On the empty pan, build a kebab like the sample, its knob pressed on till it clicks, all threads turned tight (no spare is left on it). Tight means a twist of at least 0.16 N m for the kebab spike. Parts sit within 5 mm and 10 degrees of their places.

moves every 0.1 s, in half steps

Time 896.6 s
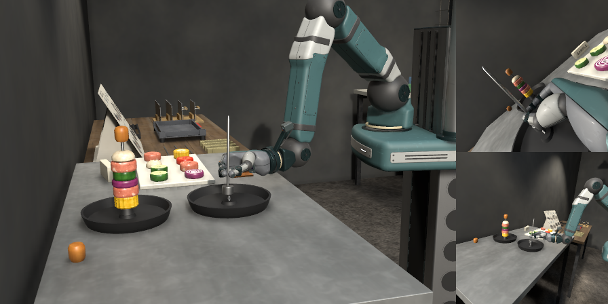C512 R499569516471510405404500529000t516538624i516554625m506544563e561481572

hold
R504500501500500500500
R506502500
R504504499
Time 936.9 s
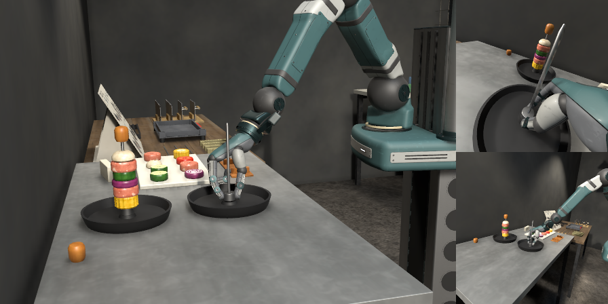C512 R498579516505591458401500488010t513528625i516563625m507544570e572468580

Rt502495500i499505500
Rt499497500i502504500
Rt493499500i508501500
Rt487504500i513497500
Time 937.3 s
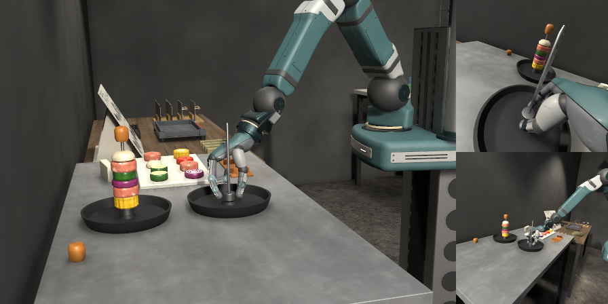C512 R498579515505591458401500488017t513524625i518568625m507544570e572468580

Rt486507500i514493500
Rt491508499i508493499
Rt500510499i501491499
Rt507512499i494489498
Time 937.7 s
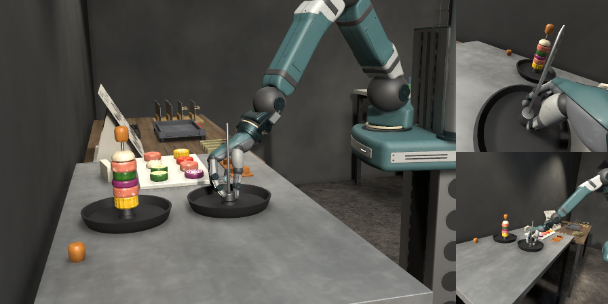C512 R498579516505591458401500488005t500532625i531560625m507544570e572468580

Rt510512499i493488497
Rt510508499i494491497
Rt511507499i495492497
Ri495492497
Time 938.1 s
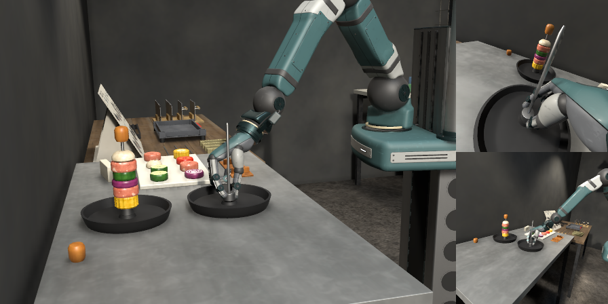C512 R498579516505591458401500488004t502533625i527559626m507544570e572468580

Rt511508498i494492496
Rt512509498i494492496
Rt513510497i494492496
Rt512511497i494491496
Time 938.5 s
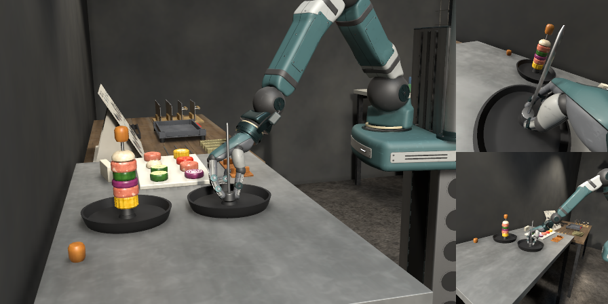C512 R498579516505591458401500488008t507530625i522562625m507544570e572468580

Rt511512497
Rt509512497
Rt504498499i498503500
Rt503495499i499506500
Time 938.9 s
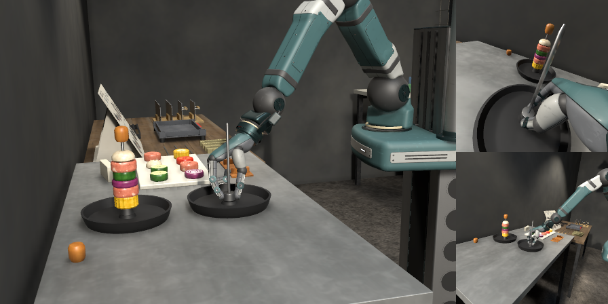C512 R498579516505591458401500488011t514528625i516563625m507544570e572468580

Rt501496500
Rt495498500i505503500
Rt488502500i511498500
Rt485506500i514494500
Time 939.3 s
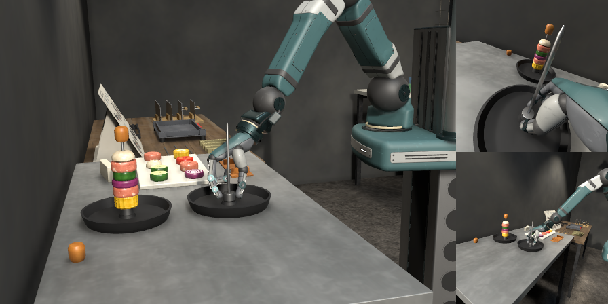C512 R498579516505591458401500488016t510524625i520567625m507544570e572468580

Rt489508500i511492500
Rt497509500i504492500
Rt505511499i497490498
Rt509512499i493488497
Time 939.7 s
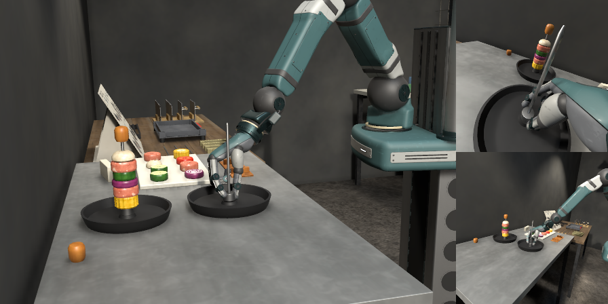C512 R498579516505591458401500488004t500533625i530558625m507544570e572468580

Rt510508500i494491498
Rt510507499
Rt511508499i495492497
Rt511508498i494492496
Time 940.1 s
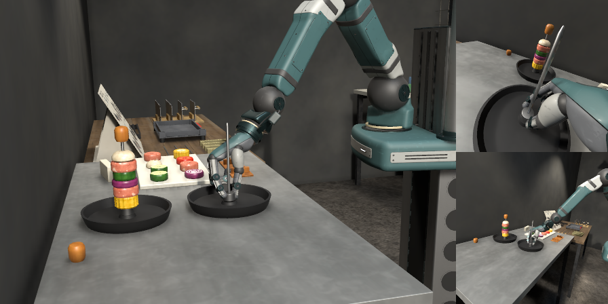C512 R498579516505591458401500488004t503532625i527559626m507544570e572468580

Rt512508498i494492496
Rt513509497i494491496
Ri494491496
Rt512511497i495490496
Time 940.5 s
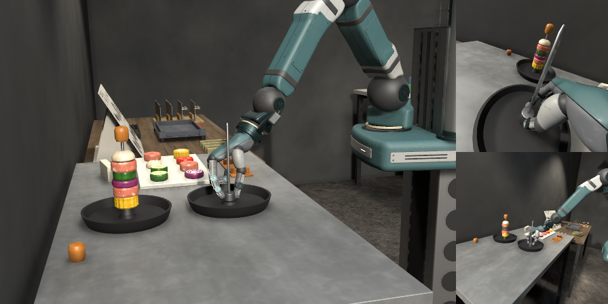C512 R498579516505591458401500488009t508530625i520562626m507544570e572468580

hold
Rt505499500i497502500
Rt503497500i498505500
Rt502496500i499506500
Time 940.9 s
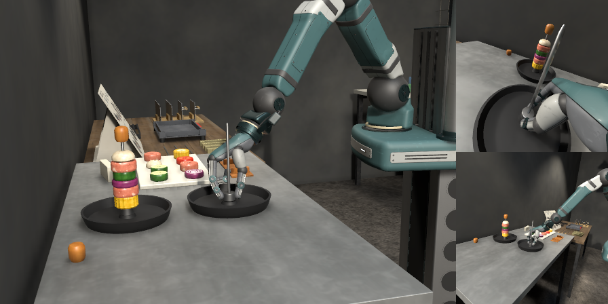C512 R498579516505591458401500488013t514527625i515564625m507544570e572468580

Rt498497500i503504500
Rt491500500i509500500
Rt486504500i513495500
Rt486507500i513493500
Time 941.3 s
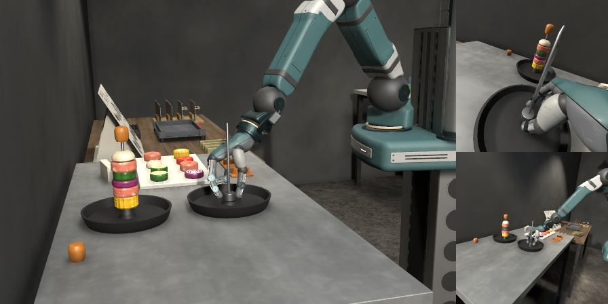C512 R498579515505591458401500488015t506525625i523566625m507544570e572468580

Rt493508500i507492500
Rt502511499i500491498
Rt509513499i494488497
Rt510512499i493489497
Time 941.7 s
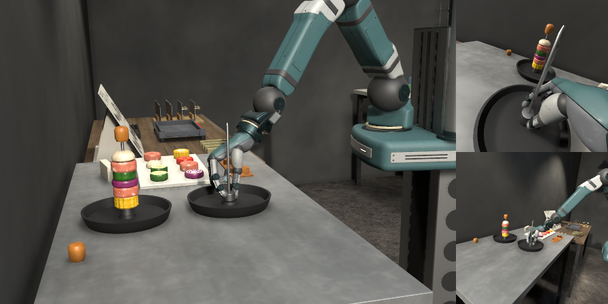C512 R498579516505591458401500488002t500534625i529558625m507544570e572468580

Rt511507500i495491498
Rt511507499i495492497
Rt512507498i495492496
Rt512508498i494492496
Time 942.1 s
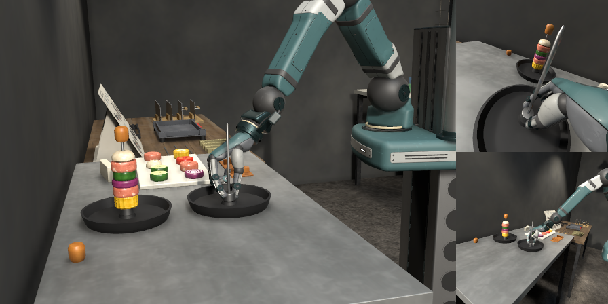C512 R498579516505591458401500488005t503532625i527559625m507544570e572468580

Rt512509497i493492496
Rt512510497i493491496
Rt512511497i494491497
hold
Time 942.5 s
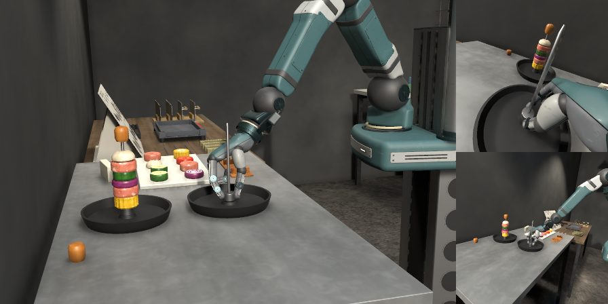C512 R498579516505591458401500488009t510529625i518562625m507544570e572468580

Rt509512497i499490497
Rt503498500i498503500
Rt503495500i499506500
Rt500496500i501505500
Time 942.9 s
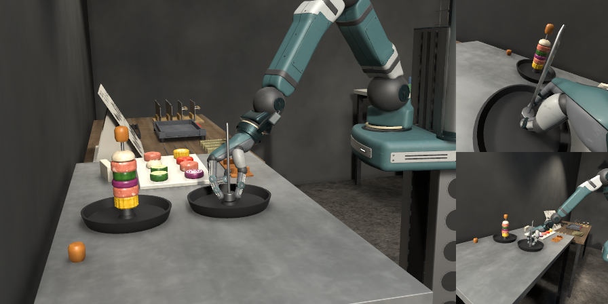C512 R498579516505591458401500488013t514526625i515565625m507544570e572468580

R500500500t494498500i506502500
Rt488503500i512498500
Rt486506500i514494500
Rt490508500i510493500
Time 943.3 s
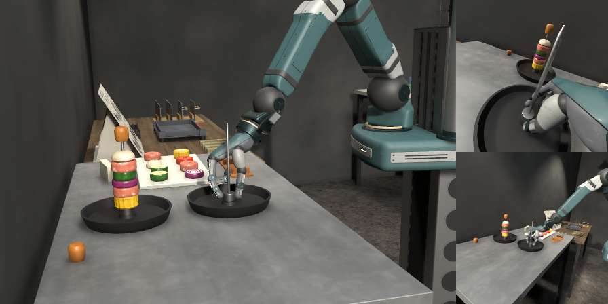C512 R498579515505591458401500488013t504527625i527565625m507544570e572468580

Rt498509499i502491499
Rt506512499i496489498
Rt509513499i493488497
Rt510508499i494491497
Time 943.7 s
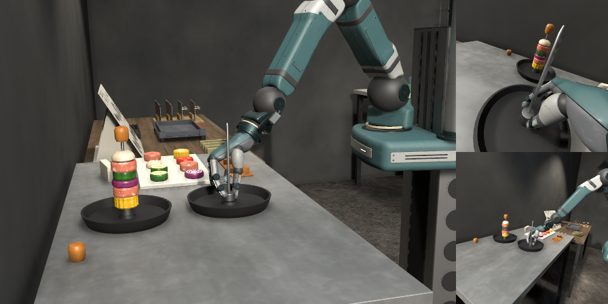C512 R498579516505591458401500488003t501533625i529558625m507544570e572468580

Rt511507499
Ri495492497
Rt511508498i494492496
Rt512509498i493492496
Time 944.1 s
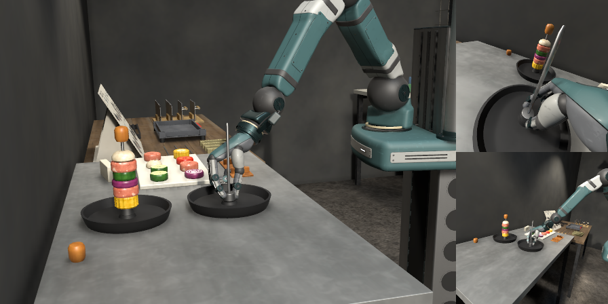C512 R498579516505591458401500488006t503531625i526560626m507544570e572468580

Rt513509497i494492496
Rt513510497i495491496
Rt512511497i496490497
hold
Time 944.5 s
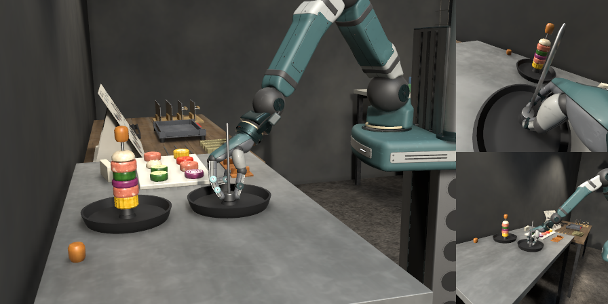C512 R498580516505591458401500488010t511529625i518562625m507544570e572468580

Rt505499500i497502500
Rt503496500i498505500
Rt502496500i500505500
Rt497498500i504503500
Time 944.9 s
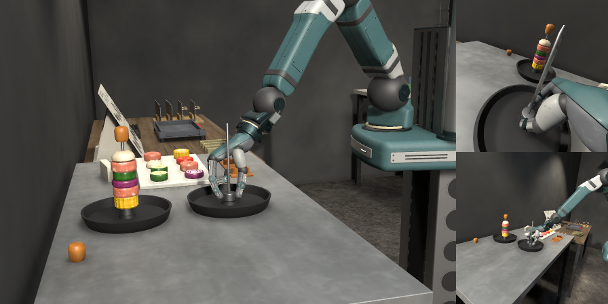C512 R498579515505591458401500488015t515525625i515566625m507544570e572468580

Rt490501500i510500500
Rt486505500i514495500
Rt486507500i512493500
Rt494508499i505492499
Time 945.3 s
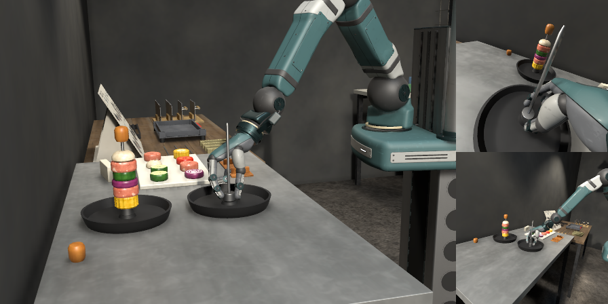C512 R498579515505591458401500488011t501528625i529563626m507544570e572468580

Rt503511499i498490498
Rt510513499i494488497
Rt511508500i494491498
Rt511507500
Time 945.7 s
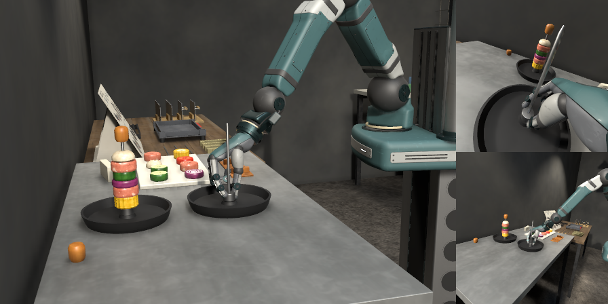C512 R498579516505591458401500488002t501534625i529558625m507544570e572468580

Rt511507499i494492497
Rt511508498i494492496
Rt512508498i494492496
Rt512509497i494492496
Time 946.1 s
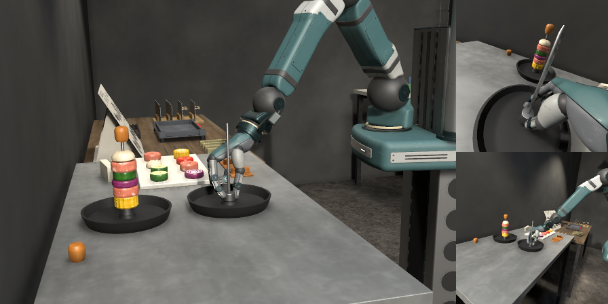C512 R498579516505591458401500488007t505531625i524560625m507544570e572468580

Rt512510497i494491496
Rt512511497
Rt510512497i496490497
Rt505500500i497501500
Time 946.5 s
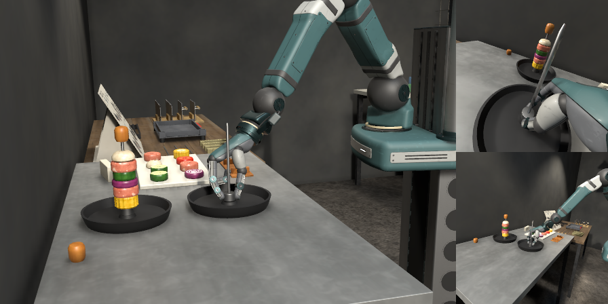C512 R498580516505591458401500488010t512528625i517562625m507544570e572468580

Rt503497500i498504500
Rt502496500i499506500
Rt499497500i502504500
Rt493499500i508501500
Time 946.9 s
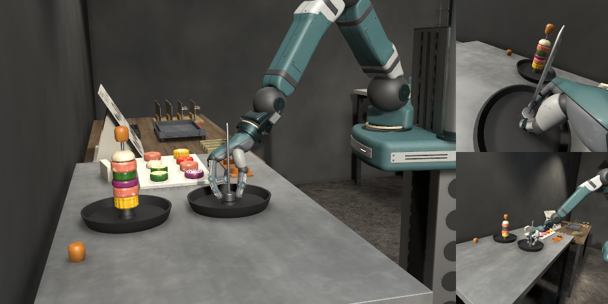C512 R498579515505591458401500488016t515525625i515567625m507544570e572468580

Rt487503500i513496500
Rt486507500i514493500
Rt491508500i508493500
Rt500510499i501491499
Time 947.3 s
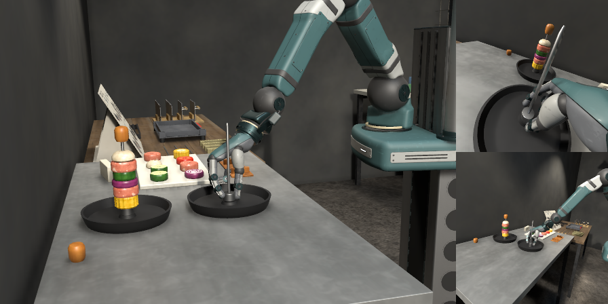C512 R498579515505591458401500488009t500529625i531562625m507544570e572468580

Rt507512499i495489498
Rt510513498i493488496
Rt510508499i494491497
Rt511507499i495492497
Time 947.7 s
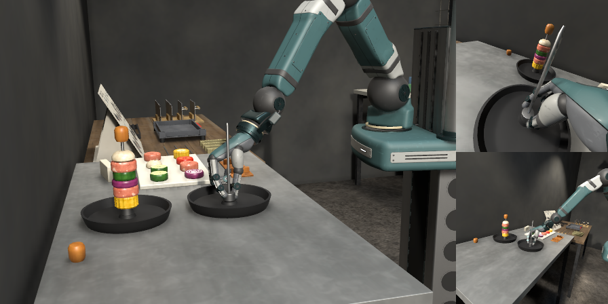C512 R498579516505591458401500488003t501534625i528558625m507544570e572468580

Rt511507499i494492497
Rt512508498
Rt512509498i493492496
Rt513510497
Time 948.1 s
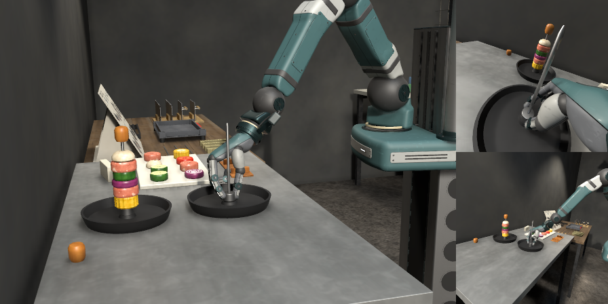C512 R498579516505591458401500488007t505530625i523561626m507544570e572468580

Rt513511497i495491496
Ri496490497
Rt510512497
Rt505498500i497503500
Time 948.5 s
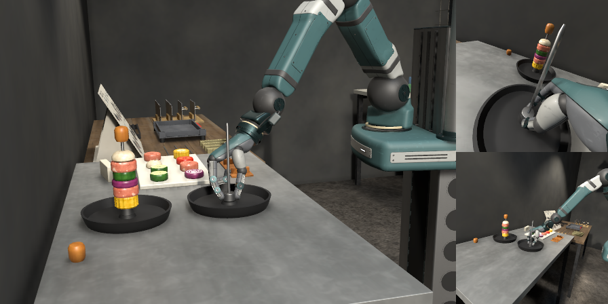C512 R498579516505591458401500488010t512529625i516562625m507544570e572468580

Rt504495500i499505500
Rt501496500i500505500
Rt495498500i505503500
Rt489502500i511499500
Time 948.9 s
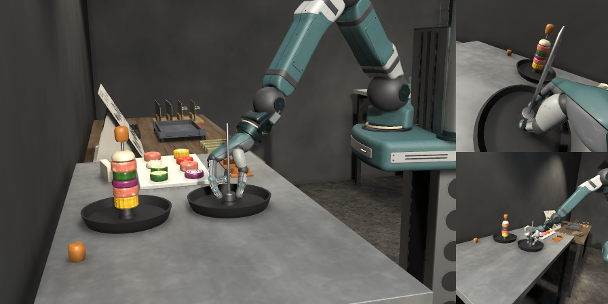C512 R498579515505591458401500488016t514524625i517567625m507544570e572468580

Rt485506500i514495500
Rt489508500i511493500
Rt496509499i504492499
Rt505511499i497489498
